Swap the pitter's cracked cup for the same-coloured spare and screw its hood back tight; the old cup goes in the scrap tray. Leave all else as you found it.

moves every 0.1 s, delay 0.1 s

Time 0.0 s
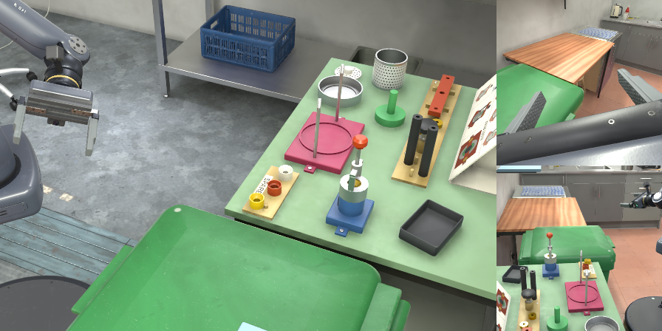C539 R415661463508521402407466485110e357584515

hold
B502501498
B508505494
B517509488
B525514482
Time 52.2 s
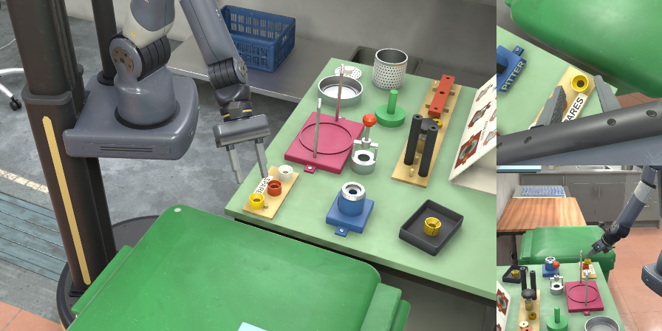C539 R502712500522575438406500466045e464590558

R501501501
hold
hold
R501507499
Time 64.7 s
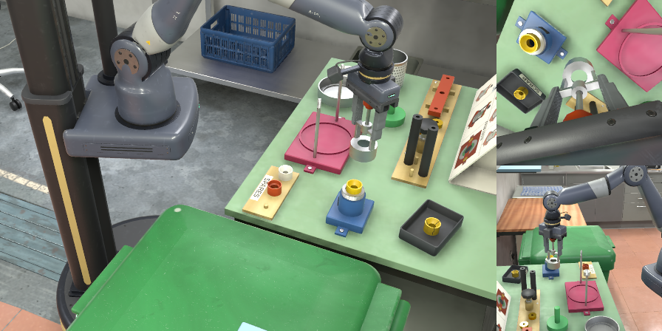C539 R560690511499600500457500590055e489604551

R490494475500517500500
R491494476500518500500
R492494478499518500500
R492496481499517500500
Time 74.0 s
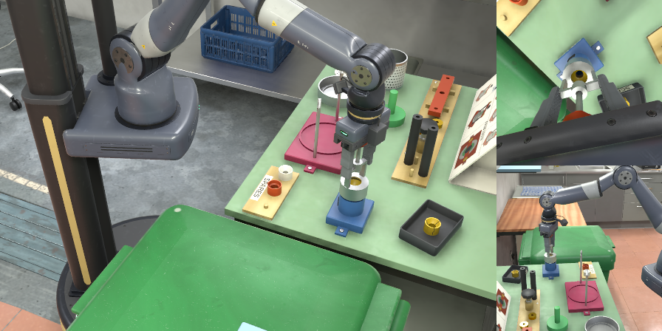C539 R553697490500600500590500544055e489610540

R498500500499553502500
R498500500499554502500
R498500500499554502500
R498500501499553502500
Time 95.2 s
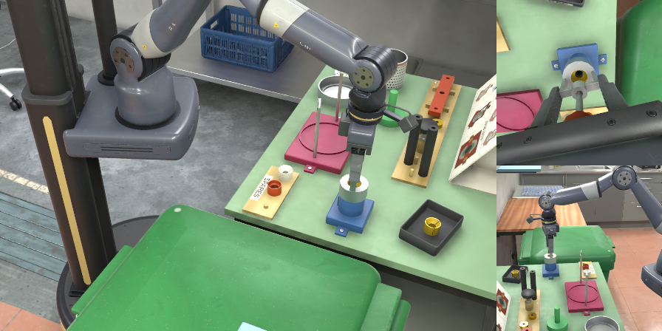C539 R553697490498600500472500404055e489610539

R498500502500504500500
R498500502500504500500
R499500501500500500500
hold
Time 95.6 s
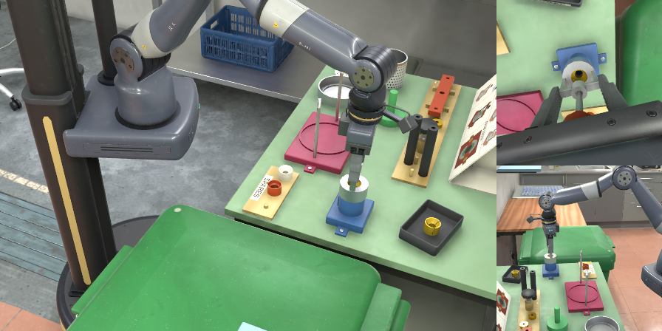C539 R553697490498600500470500405055e489610539

hold
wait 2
R499500501500499500510
R499500501500499500508
hold
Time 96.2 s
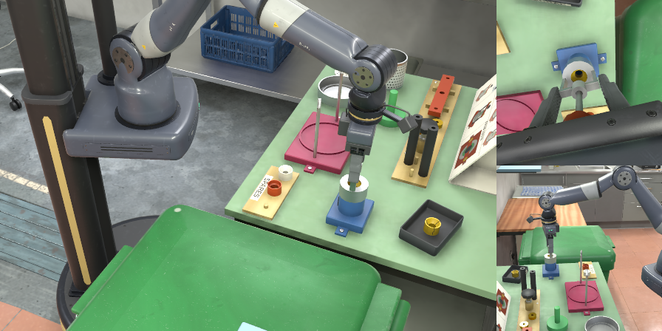C539 R553697490498600500471500404063e489610539

hold
R499500502500500500512
R499495502
R499488502
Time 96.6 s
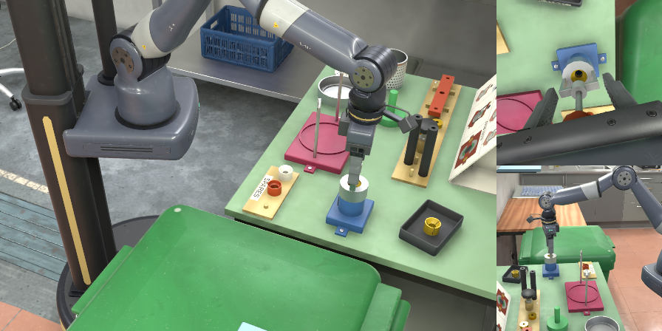C539 R553696490498600500471500404075e489610540

R499478501498500498500
R500469501497500495500
R500463501494500492500
R500463500492500489500
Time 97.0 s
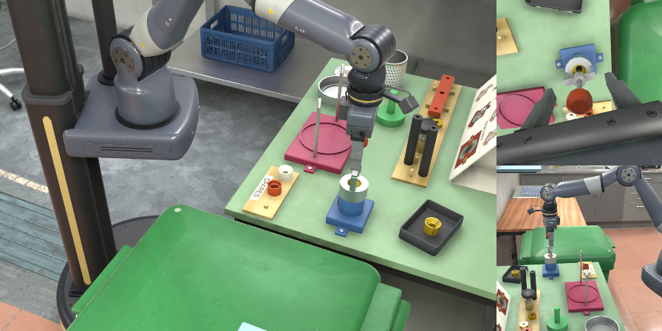C539 R553684490505600495470497405075e484604543

R498469502492500489500
R496478503494500491500
R493483506495500492500
R489483509494500492500
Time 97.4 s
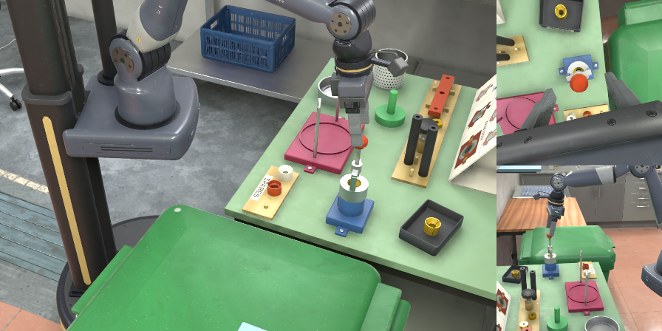C539 R551672491520597485470491405075e474596550

R484483512493501492500
R480484515493501491500
R482488514494500492500
R487493510496500494500
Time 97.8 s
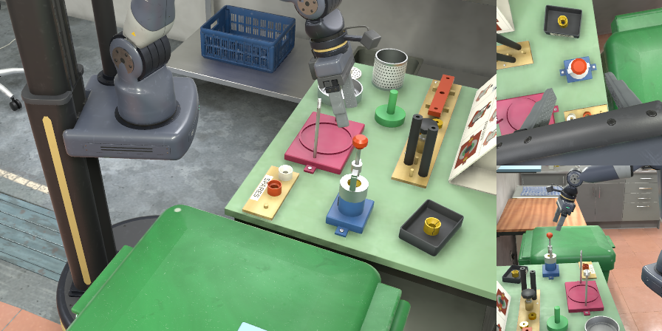C539 R544666496532591475468486406075e460588560

R494498506
R498500503
hold
hold
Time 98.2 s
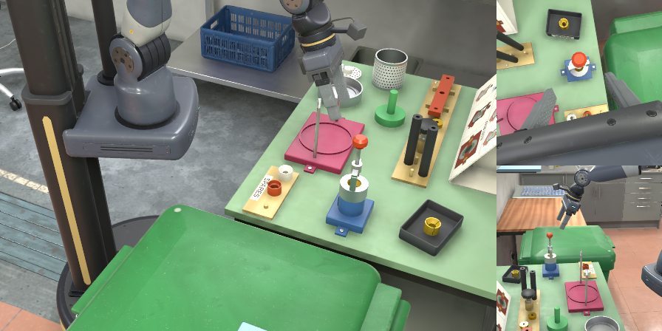C539 R543665497533591475467486407075e458587562

hold
hold
hold
hold
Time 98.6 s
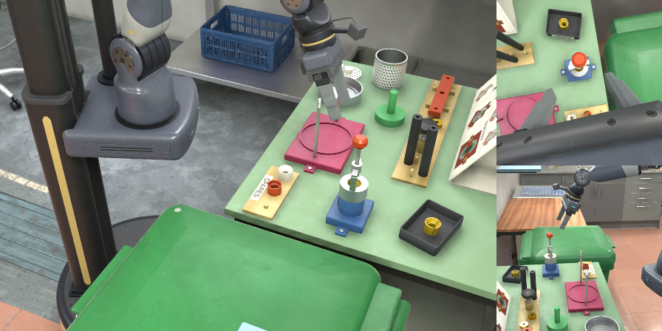C539 R543666497533591475467486407075e458587562

hold
hold
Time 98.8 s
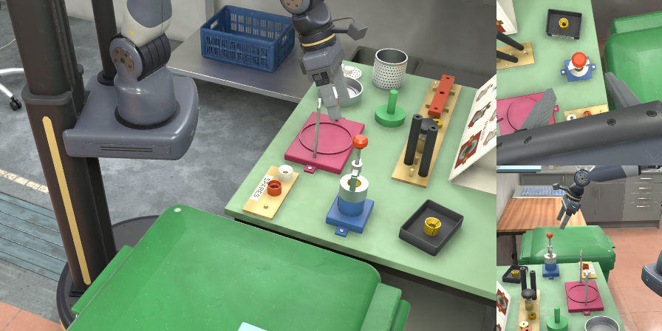C539 R543666497533591475467486407075e458587562

hold
hold
R500500501
hold
hold
R500501502
done
